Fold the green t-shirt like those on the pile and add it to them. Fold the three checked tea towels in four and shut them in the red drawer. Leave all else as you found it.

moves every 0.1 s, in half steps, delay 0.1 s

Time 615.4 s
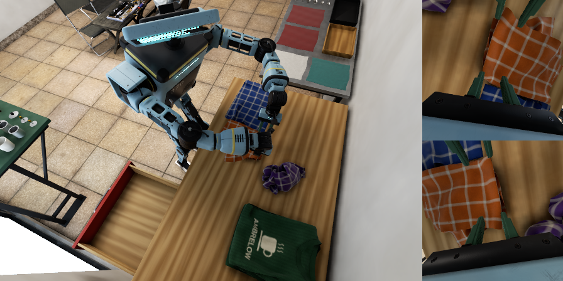C560 R547748377504595530591509460036e469685364 L559749407483595475405491530036e560687497

R490478490503512492500 L504482505496478495500
R490478490503514492500e468486462 L504482505496476495503
R488478489503516492500 L506482505495474494500
R487478491503516492500 L505482506494474495500
R487478488503516492500 L504486505495472496500
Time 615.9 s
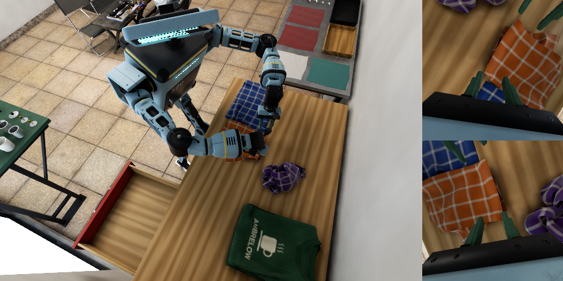C560 R544742374515594530585503448039e460683354 L560744409495595469400497508043e562685502

R487478488503516492500 L505490504495470494500
R485482489504516491500 L506492502496470495500e501490508
R484482491507516490500 L505494504497468498500e502490504
R484482488507518493500 L503494502495468496500
R484484488506518492500 L503496502495466496500
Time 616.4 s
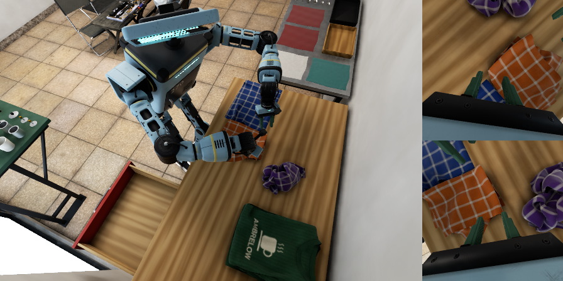C560 R540736371528591531576499435039e450681345 L561742410509593465402501478043e562683505

R484482491507518490500 L504492501495466496500
R483484490509518491500 L503496502497466498500
R481484489506518492500 L502496504497466498500
R481484489506518492500 L502496504495466496500
R483484490507518490500 L505496504495466496500
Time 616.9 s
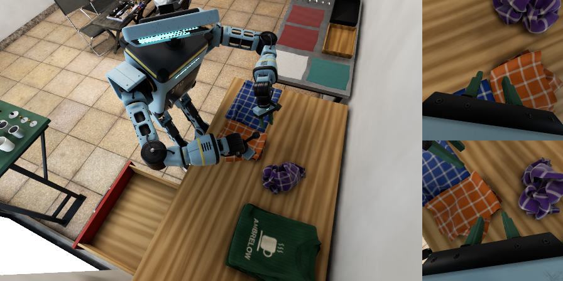C560 R535731368540586530563497423039e438681339 L562740410523591466415502448043e562683505

R484486491506518492500e462492485 L503496502497468498500
R483488490506518492500 L500498503497468498500
R484488491506516492500 L500498503497470498500
R483492493507516493500 L502500504497470498500e498498486
R483492493506516492500 L502498504495472496500
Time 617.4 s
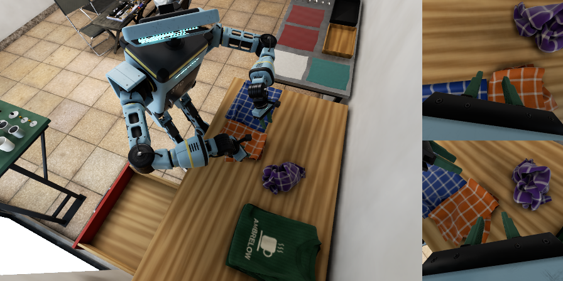C560 R530728366552581527549498413039e428680335 L563739411535589472435502424043e562685502

R484494491505514494500 L500498503497474498500
R486494492505512494500 L500500503497476498500
R486494495505512494500 L500500503498476496500
R488496496505512494500 L500500503500478497500
R490498497504510495500 L502498501498482499500
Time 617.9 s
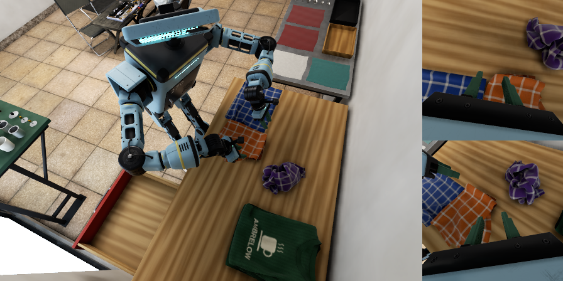C560 R526726364561576523537499407039e419680333 L563739412544587479455501411043e561685498

R491500496502508497500 L502500501497484498500
R494500498
R498500499501502498500 L499500502500498500500
hold
R500500500 L500500500
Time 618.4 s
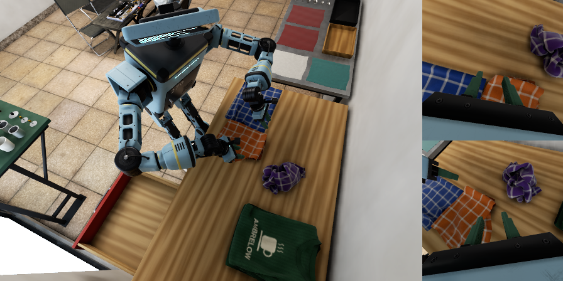C560 R525726363564574521532500405039e415681332 L563738412547586482463500407043e560686496

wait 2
B497499500
B487497500
B473493500
R492496504500500500500 B460490500
B450487500
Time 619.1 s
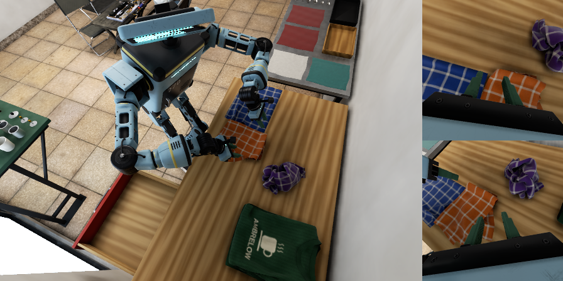C560 R518726366563574521532500405039e410681334 L556739415546587482463500407043e555686498

B445486499
B443485499
B446486500
B453488500
B462491500
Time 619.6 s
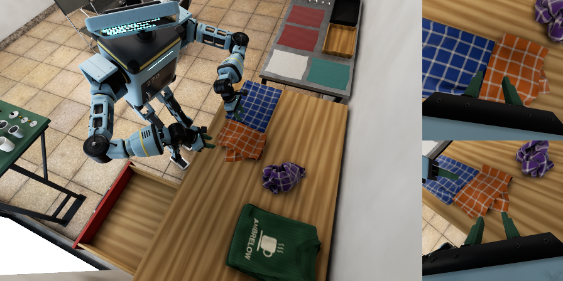C560 R488725378564574521532500405039e382681346 L526738427547586482463500407043e527686510

B475494500
B489497500
hold
hold
hold
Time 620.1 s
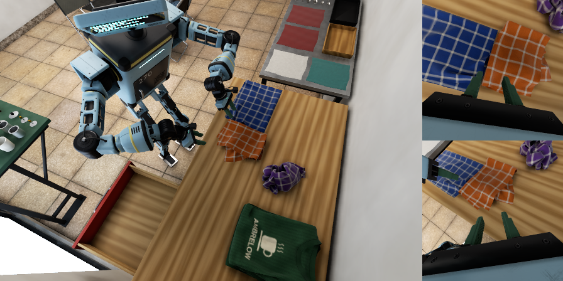C560 R480726382564574521532500405039e370681351 L518739431547586482463500407043e515686515

hold
hold
hold
hold
L497512500
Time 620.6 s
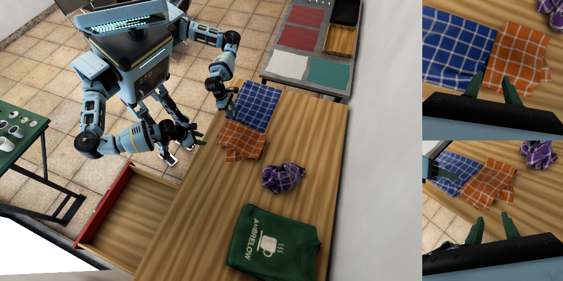C560 R480726382564574521532500405039e370681351 L518739431547587482463500407043e516686514

L493522500500500497497
L493532500498500496500
L493536500498500496496
L493540500498500496500
L496544499498500496500
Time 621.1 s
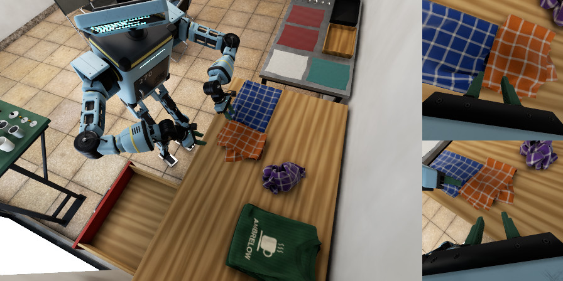C560 R480726382564574521532500405039e370681351 L516746431549585481463500407038e515690514

L498544499
L497546500500500497500e494518495
L500544500e494514495
L500540500
L500532500
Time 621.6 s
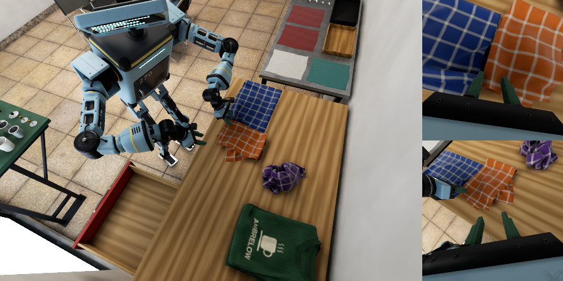C560 R480726382564574521532500405039e370681351 L516758431551584480463500407038e513696513

L500528500
L499522502
hold
hold
L499504502502500501493
hold
